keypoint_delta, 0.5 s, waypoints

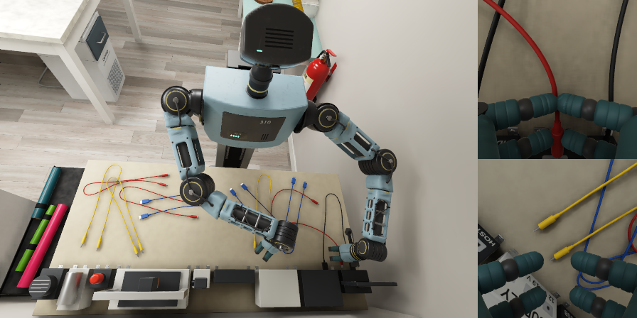R 227 884 96, 0 100 0, 61 0 79, 21, tips 19 -19 109, 19 19 109, -19 19 109, -19 -18 109. L 556 959 61, 0 100 -2, 100 0 -1, 0, tips 19 6 107, 19 -6 107, -19 -10 107, -19 11 107. Base. Camera 984, 11 88 46, 99 -13 0

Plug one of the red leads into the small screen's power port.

R500500500497500496503500503t500500500i500501500m500501500r500499500 L498499487500501507500500507t500494496i500510493m500510493r500490493 B500500500
